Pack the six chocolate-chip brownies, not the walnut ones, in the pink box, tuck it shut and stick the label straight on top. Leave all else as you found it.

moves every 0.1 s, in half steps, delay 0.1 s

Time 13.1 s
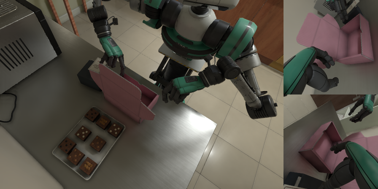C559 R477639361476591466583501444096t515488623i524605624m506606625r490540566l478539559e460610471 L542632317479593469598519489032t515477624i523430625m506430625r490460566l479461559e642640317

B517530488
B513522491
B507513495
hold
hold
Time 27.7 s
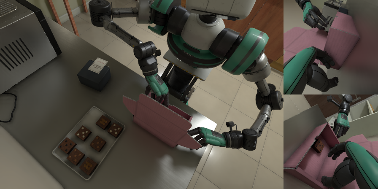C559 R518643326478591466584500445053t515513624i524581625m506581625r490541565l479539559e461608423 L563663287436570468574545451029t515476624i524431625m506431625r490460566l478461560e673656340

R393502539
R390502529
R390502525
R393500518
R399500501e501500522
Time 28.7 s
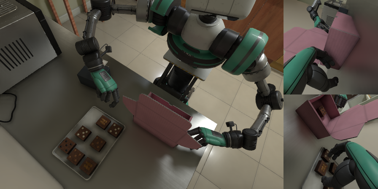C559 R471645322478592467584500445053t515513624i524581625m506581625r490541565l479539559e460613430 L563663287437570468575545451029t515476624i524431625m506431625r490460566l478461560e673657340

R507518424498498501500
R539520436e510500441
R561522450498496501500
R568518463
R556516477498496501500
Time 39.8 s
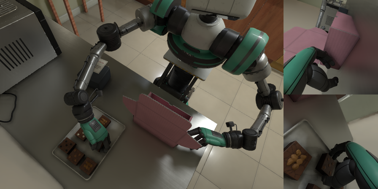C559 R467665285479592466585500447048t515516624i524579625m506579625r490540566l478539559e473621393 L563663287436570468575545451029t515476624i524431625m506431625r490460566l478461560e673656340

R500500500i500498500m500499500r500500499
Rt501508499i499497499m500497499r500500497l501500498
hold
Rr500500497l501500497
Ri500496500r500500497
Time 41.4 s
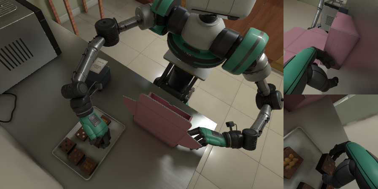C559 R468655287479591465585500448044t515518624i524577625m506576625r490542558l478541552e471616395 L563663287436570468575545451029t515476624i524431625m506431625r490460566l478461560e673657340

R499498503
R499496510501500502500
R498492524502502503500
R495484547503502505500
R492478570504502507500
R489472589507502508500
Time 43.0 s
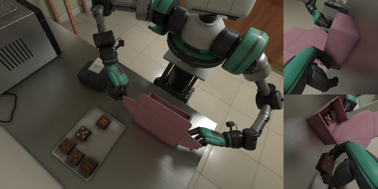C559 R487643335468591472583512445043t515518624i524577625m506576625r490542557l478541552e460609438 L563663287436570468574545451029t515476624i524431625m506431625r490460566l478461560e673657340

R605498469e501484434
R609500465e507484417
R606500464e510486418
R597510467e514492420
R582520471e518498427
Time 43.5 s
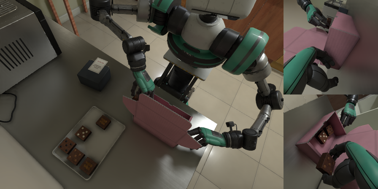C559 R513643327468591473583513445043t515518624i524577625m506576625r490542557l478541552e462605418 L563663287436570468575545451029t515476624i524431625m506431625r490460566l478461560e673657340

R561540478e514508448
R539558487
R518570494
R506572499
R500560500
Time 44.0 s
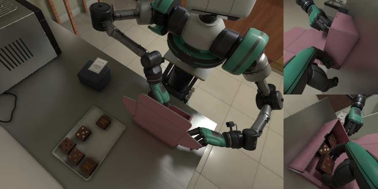C559 R525656322468591473583512445043t515518624i524577625m506576625r490542557l478541552e464610410 L563663287436570468575545451029t515476624i524431625m506431625r490460566l478461560e673657340

R500542500498500497500
R502524499496500493500
R504518500494500490500i500497500
R505514497494500490500t501508499
R505514497494500490500
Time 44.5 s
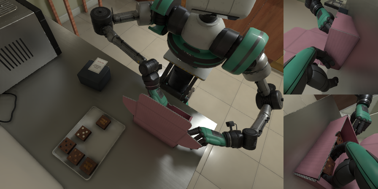C559 R526663322473591469583505445042t514517624i523573625m506575625r490542557l478541552e463615412 L563663287436570468574545451029t515476624i524431625m506431625r490460566l478461560e673657340

R502512496496500493500t502506500i501501500m501500500r500500502l500500501
R502510499498500497500t501501500i501504500m500503500l500500503
Rt501498500i501506500m500505500r500500505l501497505
R500504500i501507501m500505501r500499504l501498506
R500488500t501499500i501507501m500505501
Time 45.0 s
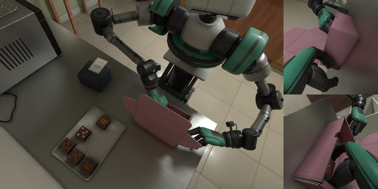C559 R527664321478591466583500445047t514515624i523575624m506577625r490542561l479539556e463616414 L563663287436570468575545451029t515476624i524431625m506431625r490460566l478461560e673657340

R500468500t501499500i501507501r499500502e499478498
R498442501i501506501m500501500r500500502e498466501
R493422504t500499500i500501500r500500502
R479420512i500499500
R462434522t500497500i500500499m500502500r500499501
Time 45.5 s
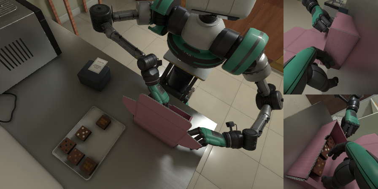C559 R526651322477591466583500445053t515514624i524582626m506581626r490541565l479539559e462610415 L563663287436570468574545451029t515476624i524431625m506431625r490460566l478461560e673657340

R438456533i500501500r500499501
R419476540t500498500
R404492537
R395496533e496506581
R390500529e500506572
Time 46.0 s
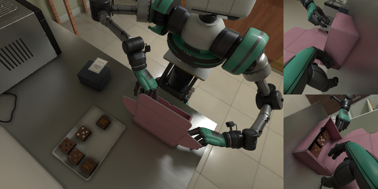C559 R507643331477591466583500445057t515511624i524583626m506583626r490540566l479539559e460610434 L563663287436570468574545451029t515476624i524431625m506431625r490460566l478461560e673657340

R391500524e502504563
R397502509
R403500492
R415506466
R425508442
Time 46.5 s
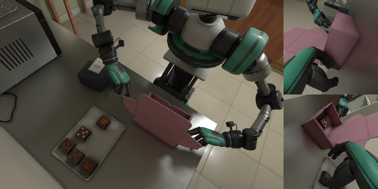C559 R480643334478591466583500445057t515511624i524583626m506583626r490540566l479539559e460611441 L563663287436570468575545451029t515476624i524431625m506431625r490460566l478461560e673657340

R431510422498500501500
R434512411e502502420
R434518411496498505500e507502417
R435520415492498507500e512508421
R438526429489498509500e513514435
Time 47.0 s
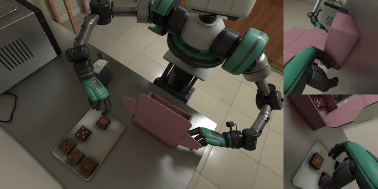C559 R462647313477591465584500446057t515511624i524583626m506583626r490540566l479539559e461613420 L563663287437570468575545451029t515476624i524431625m506431625r490460566l478461560e673656340

R445526442489498509500
R460518459490498506500
R476510475493498504500
R489504488
hold
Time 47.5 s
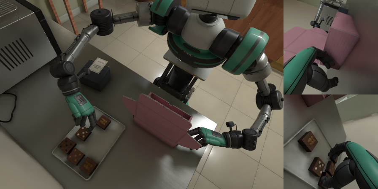C559 R451651302474587458585500448057t515511624i524583626m506583626r490540566l479539559e463616411 L563663287436570468575545451029t515476624i524431625m506431625r490460566l478461560e673656340

hold
hold
R499510494
R497524488
R497544479
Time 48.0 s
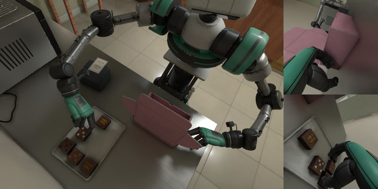C559 R451654300474587458585500448057t515511624i524583626m506583626r490540566l479539559e464617410 L563663287436570468575545451029t515476624i524431625m506431625r490460566l478461560e673656340

R493556476t500502500i500498500m500498500
R493552481t500505500
R496538489t500503500m500498500
R498520497t500505500i500495500m500495500
R500508500t500504500i500495500m500495500
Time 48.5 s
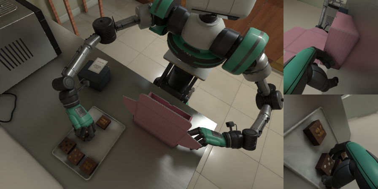C559 R450665296474587458585500448050t515515624i524580626m506580626r490540566l479539559e466622405 L563663287436570468575545451029t515476624i524431625m506431625r490460566l478461560e673656340

Rt500504500i500495500m500495500
R500500500i500498500m500498500
Rt500507499i499496499m500496499r500501498l500501498
Rt500508499r500500497l501500497
hold
Ri500496500m500496499r500500497l501500497
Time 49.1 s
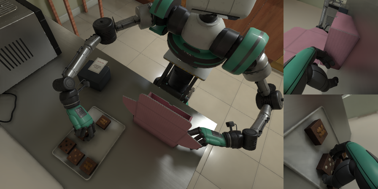C559 R450665296474587458585500448044t515517624i523577625m506576625r490540563l479539557e466622405 L563663287436570468575545451029t515476624i524431625m506431625r490460566l478461560e673656340

R501496502t501507499r500500497
R502486503l500500498
R504472507t501508499r500500497l500501498e492480509
R505456509
R506452510i499495499r499501498
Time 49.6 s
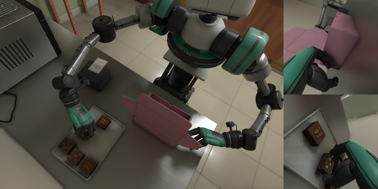C559 R450660297474587458585500448043t515518624i524577626m506575625r491540559l479540554e465619407 L563663287436570468575545451029t515476624i524431625m506431625r490460566l478461560e673657340

R507462508500498500500l500501499
R503476505r499501499l500501499
Rr500501499
Rr500501499
Rr500501499
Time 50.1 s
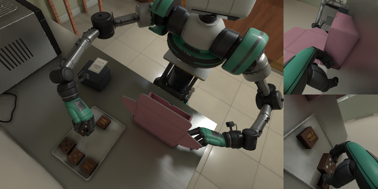C559 R451655298474587457586500448042t515518624i524577625m506574625r490542558l478541552e465617408 L563663287436570468575545451029t515476624i524431625m506431625r490460566l478461560e673657340

hold
R505498504
R511494512500502500500
R523484528
R539474547500504500500
R552468565
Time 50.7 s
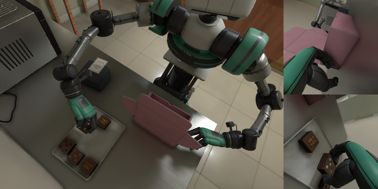C559 R456652303473587458585500447042t515518624i524577625m506574625r490542557l478541552e462616415 L563663287436570468575545451029t515476624i524431625m506431625r490460566l478461560e673657340

R561466578500504500500e482482589
R566466586e488480595
R568472593e494484594
R565478592e501488585
R565484585e505492580
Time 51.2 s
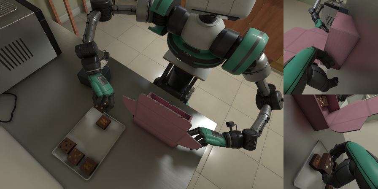C559 R472645325472586458584501445042t515518624i524577625m506574625r490542557l478541552e460612439 L563663287436570468574545451029t515476624i524431625m506431625r490460566l478461560e673657340

R569484564
R575490533
R583494496
R589496462
R593498441502500499500e494492413
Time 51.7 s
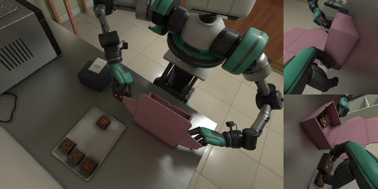C559 R492643330472586458584501445042t515518624i524577625m506574625r490542557l478541552e460611440 L563663287436570468575545451029t515476624i524431625m506431625r490460566l478461560e673657340

R594500434e500488401
R595498433e506490399
R595498433e516488396
R596500435e522488399
R596500435
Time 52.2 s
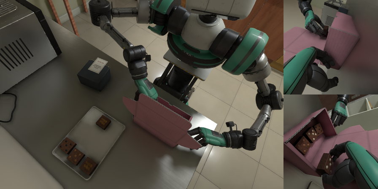C559 R516643313472587459583501445042t515518624i524577625m506574625r490542557l478541552e463608414 L563663287437570468575545451029t515476624i524431625m506431625r490460566l478461560e673656340

R589506439
R579516445
R563534457
R540552470
R519568482e511526480
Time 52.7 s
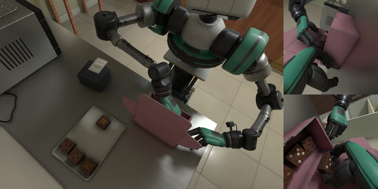C559 R535649300472587459583501445042t515518624i524577625m506574625r490542557l478541552e471610394 L563663287436570468575545451029t515476624i524431625m506431625r490460566l478461560e673656340

R505574493
R499566498
R497550499
R498532501t500506500i500496500r500500501
R500516500t500502500i500499500m500501500r500499504l501499502
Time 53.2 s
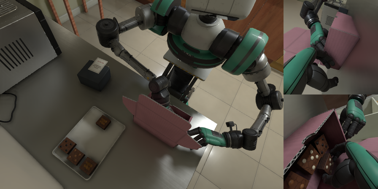C559 R535664299472587459584500445042t515518624i524577625m506574625r490542557l479541552e472616393 L563663287436570468575545451029t515476624i524431625m506431625r490460566l478461560e673657340

Rt500497500i500502500m500504500l501498506
R500496500t500496500i500503500m500505500r500499507l500499504
R498482501t500496500m500505500l500499503
R498464501m500502500r500499504l500500503
R494442506t500499500r500500502l500500503
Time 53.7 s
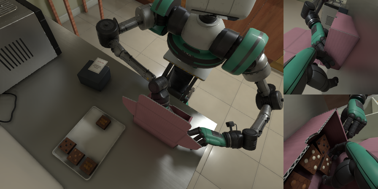C559 R535661299472587458583500445051t515514624i524580626m506580625r490540565l479539558e472615394 L563663287436570468575545451029t515476624i524431625m506431625r490460566l478461560e673657340

R491422512l500500504e493460511
R479420524m500501500l500500503e486458524
R461432536t500499500l500500501e477466544
R442456552t500498500i500502500m500502500l500500499
R427476566
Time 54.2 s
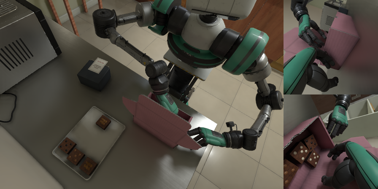C559 R527644306472587458584500445052t515513624i524580626m506581625r490540566l479539561e467607403 L563663287436570468574545451029t515476624i524431625m506431625r490460566l478461560e673657340

R417490572t500498500i500502500m500502500
R410498573
R406500569
R403500563e486506608
R400500558e495502600
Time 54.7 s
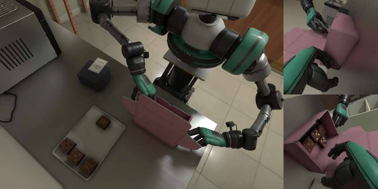C559 R505643324472586458584500445056t514511624i524582626m506583625r490540566l479539560e460610430 L563663287436570468574545451029t515476624i524431625m506431625r490460566l478461560e673657340

R398502555e502504591
R400502542500504500500
R405504527502508499500
R412502500502516499500
R422504473502526499500
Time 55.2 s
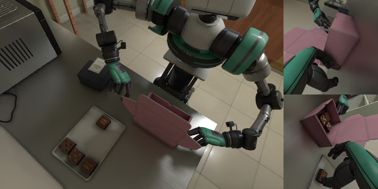C559 R480643333471587460580500441056t514511624i524582626m506583625r490540566l479539560e461611446 L563663287436570468575545451029t515476624i524431625m506431625r490460566l478461560e673657340

R431504450500534500500
R434504434500538500500
R436504426500540500500e496490433
R438504425500542500500
R441504426500542500500
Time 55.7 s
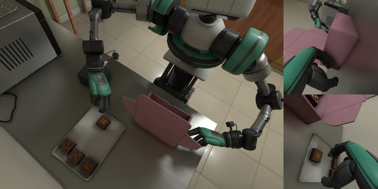C559 R462645318461588472557499418056t514511624i524582626m506583625r490540566l479539560e460610433 L563663287437570468575545451029t515476624i524431625m506431625r490460566l478461560e673657340

R447506429500542500500
R456506436500542500500
R466506441498542501500
R475506445498542501500
R483506450500542500500
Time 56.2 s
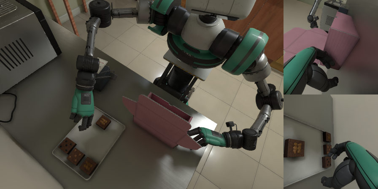C559 R451647303455588488523499403056t514511624i524582626m506583625r490540566l479539560e462609415 L563663287437570468575545451029t515476624i524431625m506431625r490460566l478461560e673657340

R485508453500540500500e522488434
R485508453501540502500
R485506453498542501500
R485506453498542501500
R485508453500542500500
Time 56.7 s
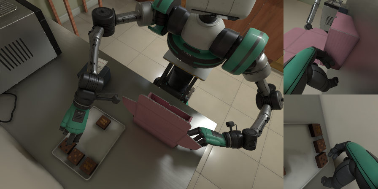C559 R446649292455589506487500401056t514511624i524582626m506583625r490540566l479539560e469608398 L563663287437570468575545451029t515476624i524431625m506431625r490460566l478461560e673657340

R484508452500540500500
R485508453500538500500
R486506460498536501500
R491504468499528503500
R494502478499518503500
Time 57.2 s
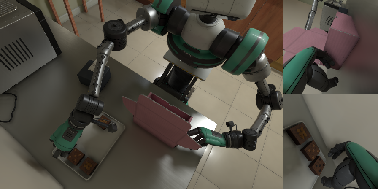C559 R442651282460589520457500410056t514511624i524582626m506583625r490540566l479539560e485609379 L563663287437570468575545451029t515476624i524431625m506431625r490460566l478461560e673657340

R497502488500510500500
R498500497
hold
hold
hold
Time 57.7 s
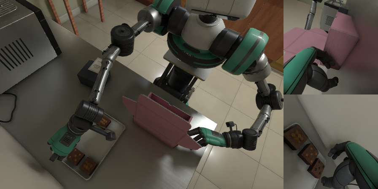C559 R441651281461589522453501412056t514511624i524582626m506583625r490540566l479539560e489609375 L563663287436570468575545451029t515476624i524431625m506431625r490460566l478461560e673657340

R495508503i500501500
R488522507t501498500i500502500m500501500
R481542511
R478552510500498500500t500501500i499500500m500500501
R483552507t500506500i499497500m500497500r500500499l500500499
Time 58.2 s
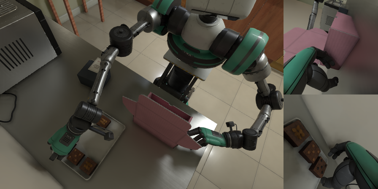C559 R438659283460589522453501412058t515510624i524583626m506583625r490540566l479539560e487612377 L563663287436570468575545451029t515476624i524431625m506431625r490460566l478461560e673657340

R492542502t500503500i500498500m500498500r500499500
R500526500t500505500i500495500m500495500r500499500
R500512500t500504500i500495500m500495500r500500501
Ri500495500
Rt500504500i500498500r500501499
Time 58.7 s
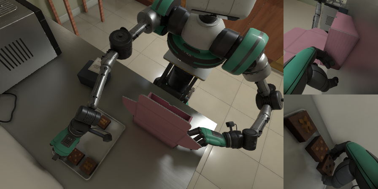C559 R437665283460589521453501412047t515516625i523578626m506577625r490540566l478539559e488616376 L563663287436570468575545451029t515476624i524431625m506431625r490460566l478461560e673657340

R500500500t500508499i500496499m500497499r500500497l501500497
hold
Rm500497499r500500497
Rt501507499i500496500r500500497l501500498
Rr500500497l500500498
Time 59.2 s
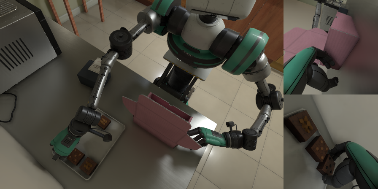C559 R437665283460589521453501412044t514518624i524577625m506576625r490540563l479539556e488616376 L563663287436570468575545451029t515476624i524431625m506431625r490460566l478461560e673657340

Rm500497500r500500497l500500498
Rr500500497l500501498
R500496500t501507499r500501498
R501486502l500501498
R502470503m500496499r500501499l500501499
R503454505t501507499i499495499r499501499l500501499e489472509
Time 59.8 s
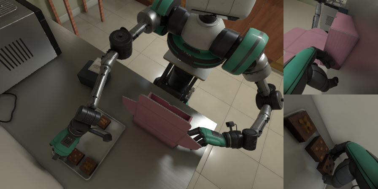C559 R437663283460589521453501412043t515519624i524578626m506575625r490541559l479540553e487614377 L563663287436570468575545451029t515476624i524431625m506431625r490460566l478461560e673657340

R502452503
R502462503r499501499
R501480502r500501499
hold
R500498500
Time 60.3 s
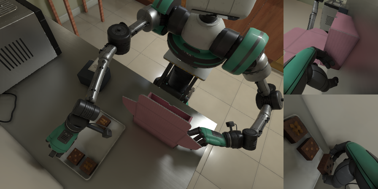C559 R438655284460589521453500412042t515519624i524577625m506574625r490542558l478541552e486610378 L563663287436570468575545451029t515476624i524431625m506431625r490460566l478461560e673657340

hold
hold
R503498505498496501500
R506496510499492503500
R511494519501482502500
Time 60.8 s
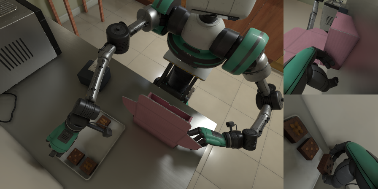C559 R438655285459589520456500410042t515519624i524577625m506574625r490542557l478541552e483610381 L563663287436570468574545451029t515476624i524431625m506431625r490460566l478461560e673657340

R515490526501474502500
R520488535498468501500
R523486540498464501500
R525486543499460503500
R527486542499458503500
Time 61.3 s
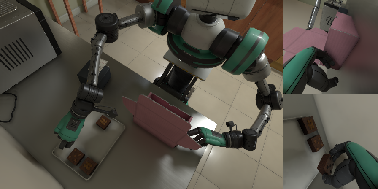C559 R443652292453588507483498401042t515519624i524577625m506574625r490542557l478541552e469609398 L563663287436570468574545451029t515476624i524431625m506431625r490460566l478461560e673657340

R526486541499460503500e467494570
R524486542499460503500e472492567
R524486542499460503500
R524488542501460502500
R525486543500460500500
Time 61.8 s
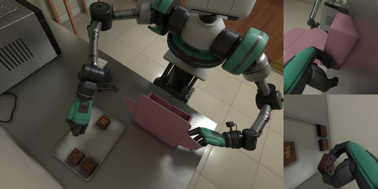C559 R449648302450586488519498402042t515519624i524577625m506574625r490542557l478541552e462609415 L563663287436570468574545451029t515476624i524431625m506431625r490460566l478461560e673657340

R529488546500460500500
R538488554499460503500
R547488561499460503500
R556488569499460503500
R561490573501460502500
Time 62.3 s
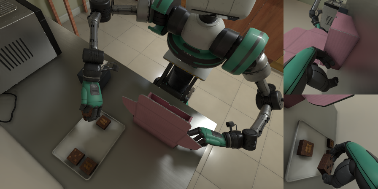C559 R460645316455584471552498415042t515519624i524577625m506574625r490542557l478541552e460610432 L563663287436570468574545451029t515476624i524431625m506431625r490460566l478461560e673657340

R563490577501460502500e503498572
R564490574501460502500e505496573
R565492569499462503500
R567490556501464502500
R573494530500472500500
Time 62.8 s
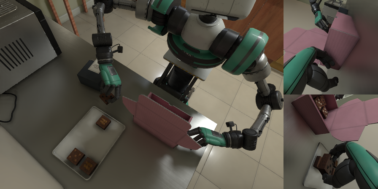C559 R477643333465583456578500437042t515519624i524577625m506574625r490542557l478541552e461610449 L563663287436570468574545451029t515476624i524431625m506431625r490460566l478461560e673657340

R579494500500480500500
R586498469
R590498448502496499500e491486417
R593500437
R594498434
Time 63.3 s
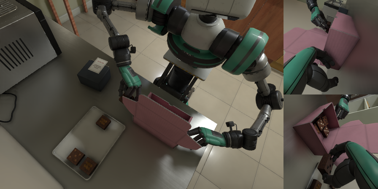C559 R499642325469583454583500445042t515519624i524577625m506574625r490542557l478541552e460608435 L563663287436570468575545451029t515476624i524431625m506431625r490460566l478461560e673656340

R591504438
R586508441
R569524451
R552542463e516508440
R530562480
